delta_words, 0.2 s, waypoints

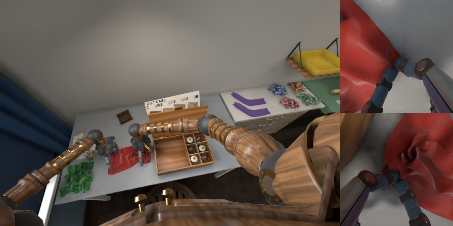R -199 988 355, 0 100 0, -100 0 -1, 0, tips 0 -10 180, 129 0 171, 0 9 180, -129 0 171. L -423 988 315, 0 100 0, -98 0 -17, 0, tips 0 9 180, 115 0 177, 0 -10 180, -116 0 177. Base. Camera 1009, 0 83 56, 100 0 0

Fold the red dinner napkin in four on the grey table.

R up 12 near 2t500514492i501500500m500479487r499500500 L up 13 near 3t500486492i500500500m500521488r500500500 B500500500
